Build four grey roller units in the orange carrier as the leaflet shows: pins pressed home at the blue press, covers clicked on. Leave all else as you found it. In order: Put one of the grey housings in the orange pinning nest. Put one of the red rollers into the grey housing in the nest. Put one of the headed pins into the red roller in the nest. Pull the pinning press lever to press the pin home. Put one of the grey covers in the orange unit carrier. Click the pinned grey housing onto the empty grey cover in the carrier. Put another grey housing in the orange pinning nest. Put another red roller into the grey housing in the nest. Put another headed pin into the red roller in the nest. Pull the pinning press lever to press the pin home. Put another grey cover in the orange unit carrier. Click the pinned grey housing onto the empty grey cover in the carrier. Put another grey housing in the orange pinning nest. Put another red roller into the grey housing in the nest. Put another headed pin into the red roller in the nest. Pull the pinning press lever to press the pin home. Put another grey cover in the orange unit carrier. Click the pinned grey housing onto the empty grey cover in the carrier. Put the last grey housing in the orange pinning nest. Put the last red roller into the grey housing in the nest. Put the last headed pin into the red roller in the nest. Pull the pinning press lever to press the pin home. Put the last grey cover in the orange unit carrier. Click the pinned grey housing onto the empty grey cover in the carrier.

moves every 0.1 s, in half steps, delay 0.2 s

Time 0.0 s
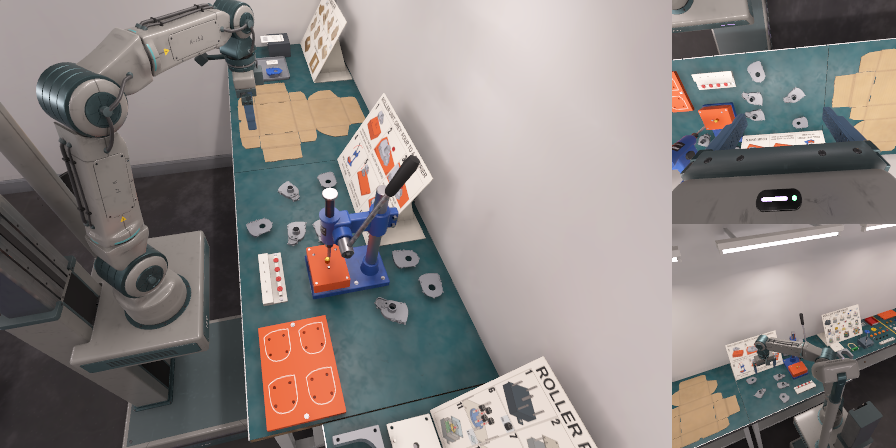C551 R447636454500600501479499598110e400582380

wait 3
R500502500e500488500
Re500480500
Re500476500
Re500474500
Re500470500
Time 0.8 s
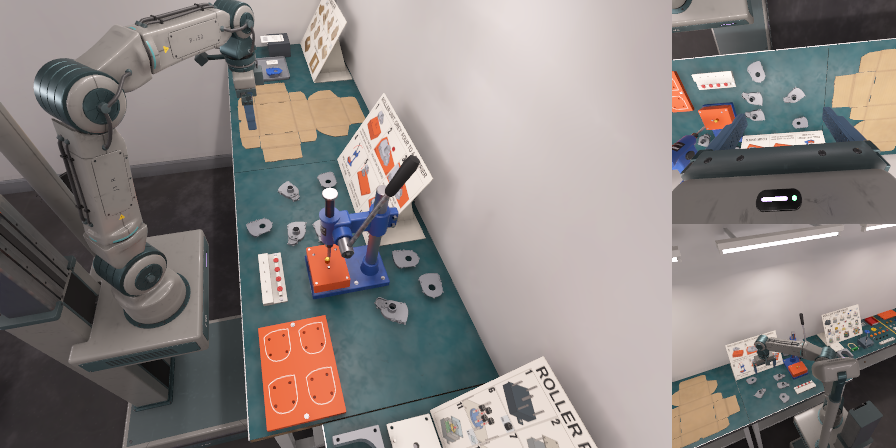C551 R447636454500600501479499598110e400579380

Re500466500
Re500462500
Re501460503
Re501460503
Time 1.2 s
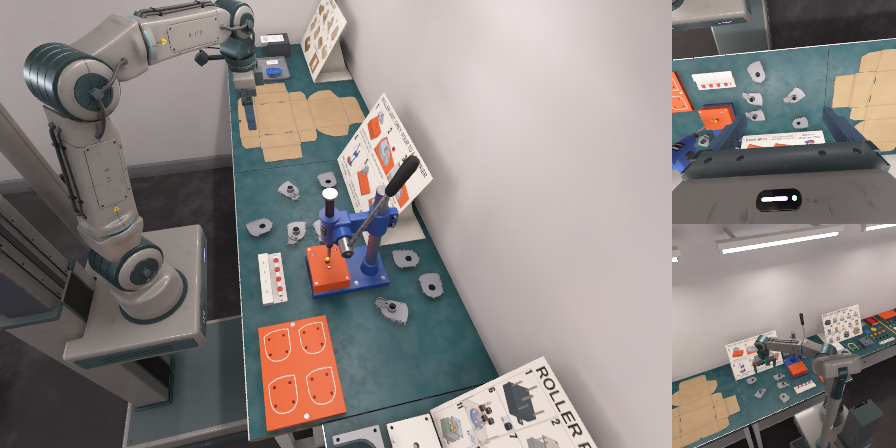C551 R447636454500600501479499598110e400573380

Re503460503
R498500499e503460503
R499500497e502460505
Re504460506
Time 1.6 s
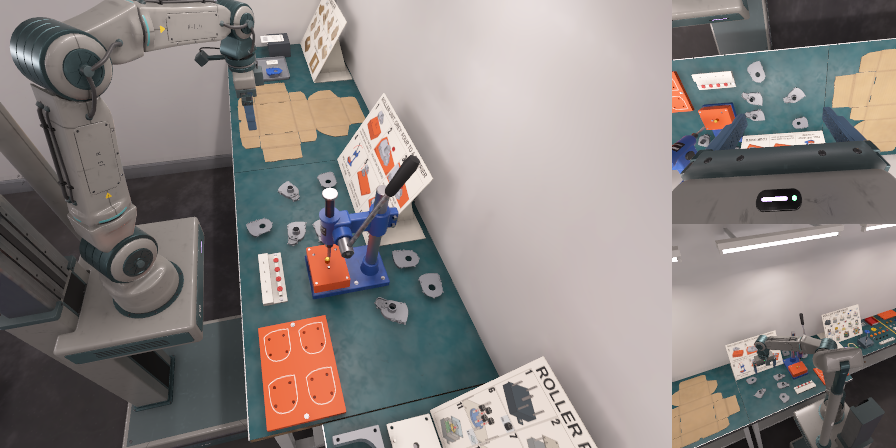C551 R447636454500600501479499598110e400565381

Re506460507
Re505460508
Re505460510
Re505464508
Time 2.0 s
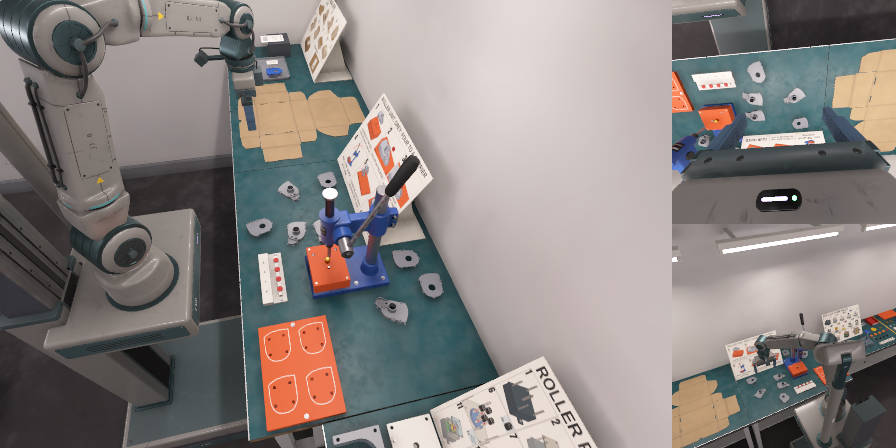C551 R447636454500600501479499598110e401556382

R500498500e506470507
Re504476506
Re502480505
hold
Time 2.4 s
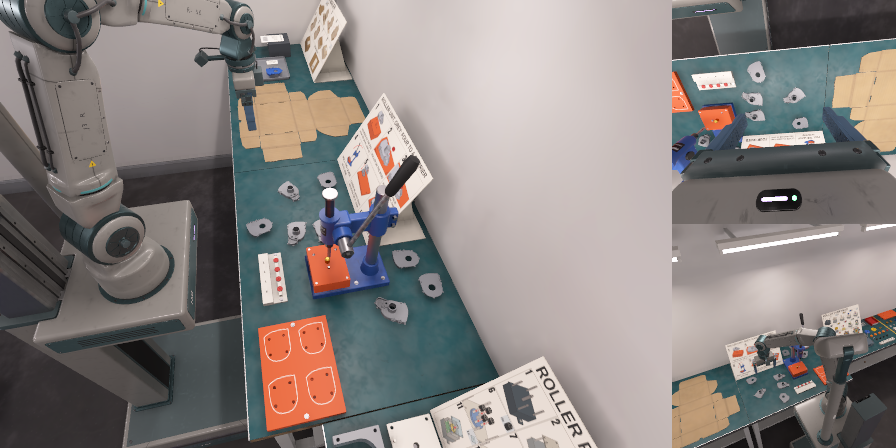C551 R447636454500600501479499598110e402548384

R498498499e501490503
Re502492501
hold
hold
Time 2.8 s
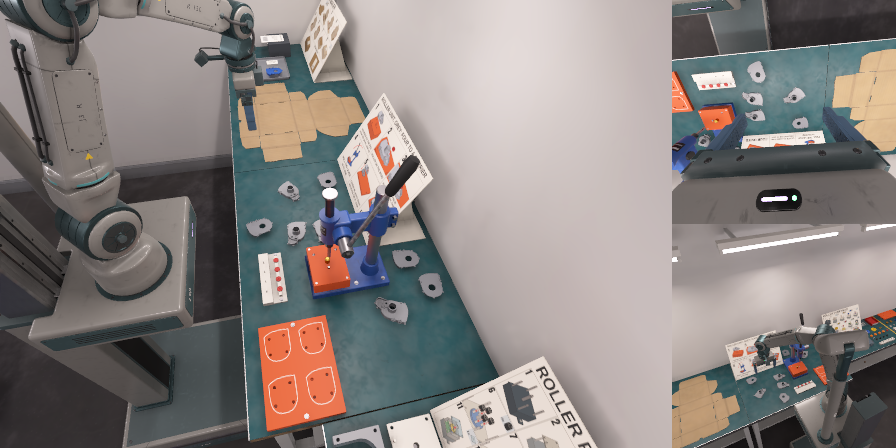C551 R447636454500600501479499598110e403545385

hold
hold
R520520492494514493487
R540546485488532487464
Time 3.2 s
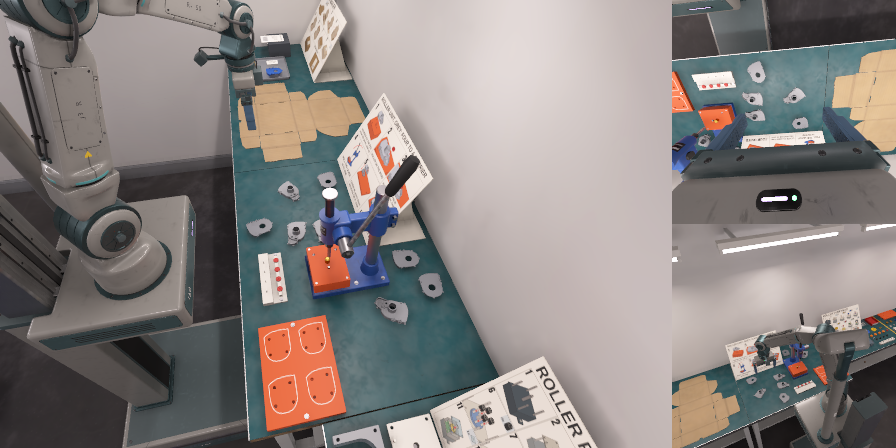C551 R446636454500600501479499598110e403545385

R560574477482548479500
R570590473478558473483
R574598472477564470500
R577600477478566468489
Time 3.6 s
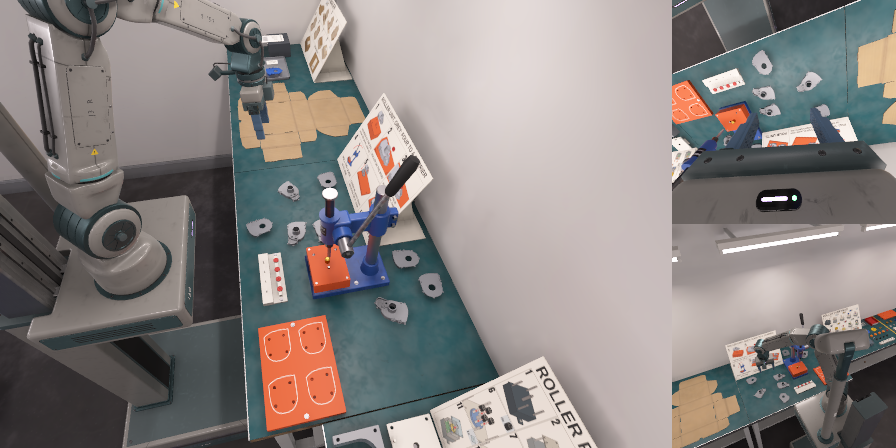C551 R456648450510599489506510599060e406547391

R573602480478564468500
R570602483478564466492
R568602483479562465500
R565604479483560466497
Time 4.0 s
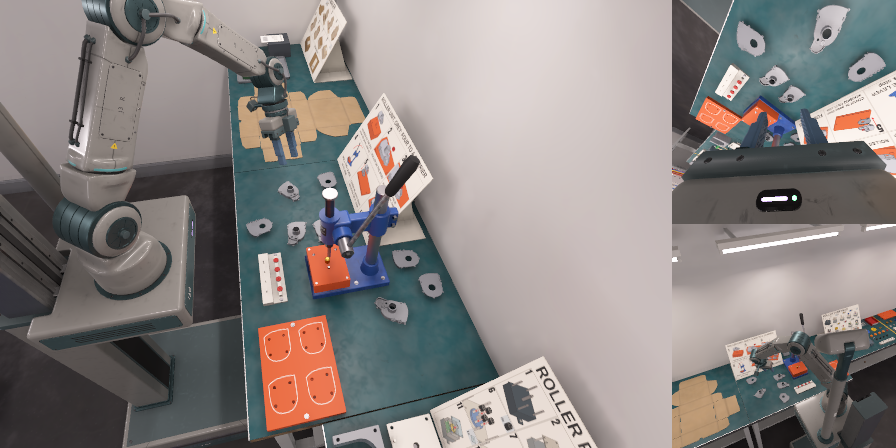C551 R472670446520591465555519581039e414559411

R562606472486558469500
R557604466488556470500
R553600462491550473500
R545590459493542478500
